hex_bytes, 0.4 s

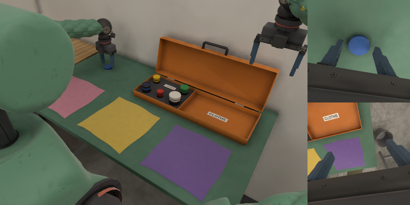R 372 375 653, 0 100 0, 82 0 -57, 110. L -252 684 1201, 0 100 0, 82 0 -57, 63. Camera 714, 1 63 78, 100 -1 0

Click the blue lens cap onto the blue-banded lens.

8008018008008008000007F97FB8868008008006CD
